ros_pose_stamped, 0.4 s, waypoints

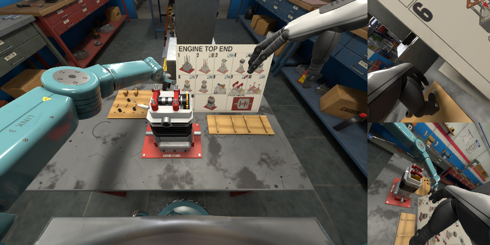R 431 -216 329, 0 0 -100, 50 87 0, 96, tips 16 -12 123, 21 105 124, 4 106 126. L 733 92 24, 0 0 -100, -98 17 0, 14, tips 17 -27 107, 17 -67 108, 7 -44 74. Base. Head 0 55. Camera 180 0 496, 57 0 -82, 0 -100 0
right_pose: {position: {x: 0.4313, y: -0.2163, z: 0.3293}, orientation: {x: -0.260, y: -0.966, z: 0.001, w: 0.000}}
right_gripper: {position: 0.0960}
right_thumb: {thumb_x: 0.0156, thumb_y: -0.0124, thumb_z: 0.1230}
right_index: {index_x: 0.0213, index_y: 0.1054, index_z: 0.1239}
right_middle: {middle_x: 0.0037, middle_y: 0.1064, middle_z: 0.1255}
left_pose: {position: {x: 0.7335, y: 0.0918, z: 0.0240}, orientation: {x: -0.643, y: 0.766, z: -0.002, w: 0.001}}
left_gripper: {position: 0.0138}
left_thumb: {thumb_x: 0.0175, thumb_y: -0.0266, thumb_z: 0.1067}
left_index: {index_x: 0.0172, index_y: -0.0672, index_z: 0.1079}
left_middle: {middle_x: 0.0067, middle_y: -0.0435, middle_z: 0.0742}
base: {forward: 0.0000, left: 0.0000, turn_left: 0.000}
head: {pan: 0.001, tilt: 0.959}

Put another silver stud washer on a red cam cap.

right_pose: {position: {x: 0.4315, y: -0.2163, z: 0.3292}, orientation: {x: -0.260, y: -0.966, z: 0.001, w: 0.000}}
right_gripper: {position: 0.0956}
right_thumb: {thumb_x: 0.0156, thumb_y: -0.0126, thumb_z: 0.1235}
right_index: {index_x: 0.0214, index_y: 0.1062, index_z: 0.1244}
right_middle: {middle_x: 0.0037, middle_y: 0.1065, middle_z: 0.1255}
left_pose: {position: {x: 0.7334, y: 0.0911, z: 0.0016}, orientation: {x: -0.643, y: 0.766, z: 0.001, w: -0.002}}
left_gripper: {position: 0.0141}
left_thumb: {thumb_x: 0.0174, thumb_y: -0.0262, thumb_z: 0.1071}
left_middle: {middle_x: 0.0067, middle_y: -0.0436, middle_z: 0.0736}
head: {pan: -0.001, tilt: 0.960}
